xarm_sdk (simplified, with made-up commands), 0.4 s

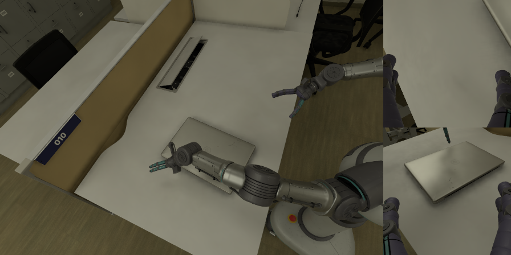R 336 146 972, -1 94 -34, 100 4 8, 83, tips 0 -50 96, 8 49 97, -8 49 97. L 340 610 868, 31 60 -74, 1 -78 -62, 83, tips 0 50 96, 8 -49 97, -8 -50 97. Camera -19 525 1577, 56 -8 -83, -35 -93 -15
right.set_servo_cartesian([335.8, 146.3, 971.6, 167.3, -69.5, 104.1])
right.set_gripper_position(850)
right.move_thumb(0.0, -49.8, 96.1)
right.move_index(7.6, 49.0, 96.9)
right.move_middle(-7.6, 49.0, 96.9)
left.set_servo_cartesian([339.5, 609.8, 868.1, -139.9, -14.3, -11.1])
left.set_gripper_position(850)
left.move_thumb(0.0, 50.0, 95.8)
left.move_index(7.6, -49.3, 96.7)
left.move_middle(-7.6, -49.5, 96.6)

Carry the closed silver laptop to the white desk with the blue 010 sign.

left.set_servo_cartesian([368.5, 622.9, 875.5, -121.6, -22.0, -37.3])
left.move_thumb(0.0, 50.3, 96.0)
left.move_middle(-7.6, -49.4, 96.7)
